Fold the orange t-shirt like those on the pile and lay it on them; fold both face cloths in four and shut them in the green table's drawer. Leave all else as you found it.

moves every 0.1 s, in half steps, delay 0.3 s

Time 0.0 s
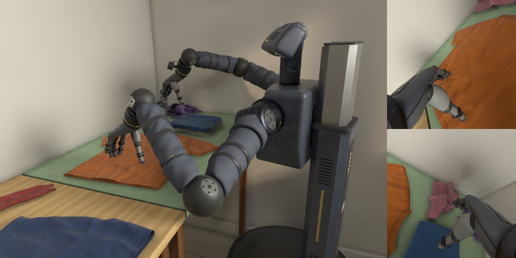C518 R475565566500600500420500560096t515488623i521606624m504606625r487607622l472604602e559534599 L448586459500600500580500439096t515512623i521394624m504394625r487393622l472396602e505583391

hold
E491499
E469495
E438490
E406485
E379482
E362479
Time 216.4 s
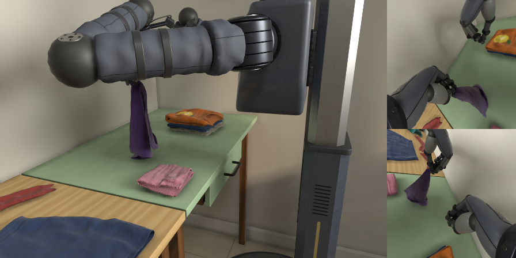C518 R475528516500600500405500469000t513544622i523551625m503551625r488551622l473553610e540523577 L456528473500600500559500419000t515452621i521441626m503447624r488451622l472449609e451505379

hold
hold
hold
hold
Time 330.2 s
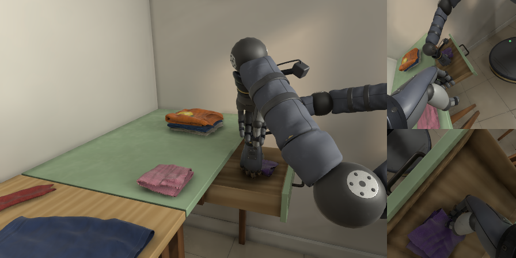C518 R560619489523574563474567430003t516535625i521554626m502553626r487549622l472551610e622561511 L540559412495599484467483407030t515476625i521431625m504431625r488430621l472429610e558554341

Rt500496500i500503500m500507500l501503499
Rt500500501i500499500m500506501
Rt500502501i500498501m500506502
Rm500507502
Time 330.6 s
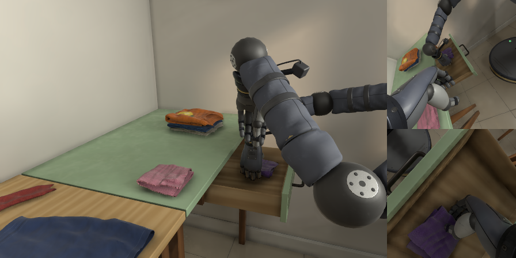C518 R560619489523574563474567430023t515527624i521567625m504564624r487565622l472566609e622561511 L540559412495599484467483407030t515476625i521431625m504431625r488430621l472429610e558554341

Rm500507503
hold
Rm499507503
R498502494
R495500487m499507502
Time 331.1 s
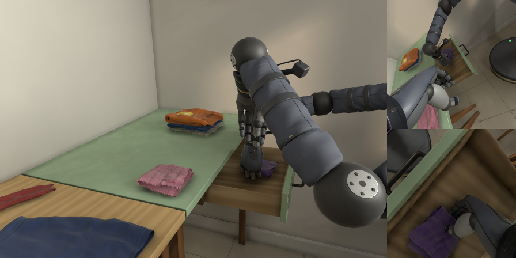C518 R560619490523574563474567430024t515527625i521567626m504565625r487567621l473569609e622561511 L540559412495599484467483407030t515476625i521431625m504431625r488430621l472429610e558554341

R491498480
R490496476
R491492480
R494484485
R495478487498500501500m500498500e491486495
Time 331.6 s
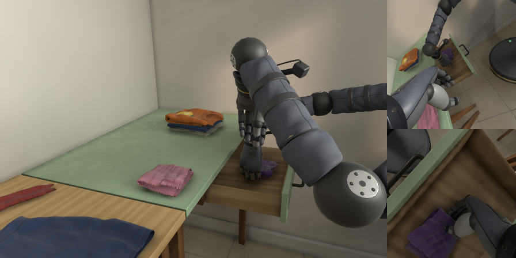C518 R559618487523574563474567430025t515527625i521566626m504568626r487567621l473569609e621561510 L540559412495599484467483407030t515476625i521431625m504431625r488430621l472429610e558554341

R495476489496500502500m501495499e496484500
R496476491
R496478491498500501500m500497499
R496484491498500501500
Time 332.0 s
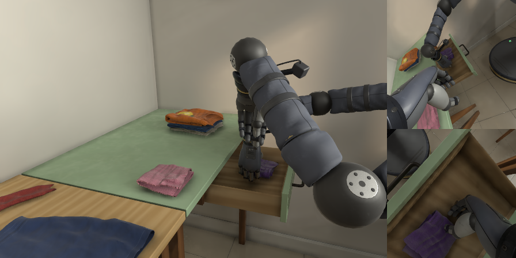C518 R557615483523575562474566430027t515527625i521566626m503572627r487567621l473569609e618560508 L540559412495599484467483407030t515476625i521431625m504431625r488430621l472429610e558554341

R498492494498500501500
hold
hold
R513496514493500503500
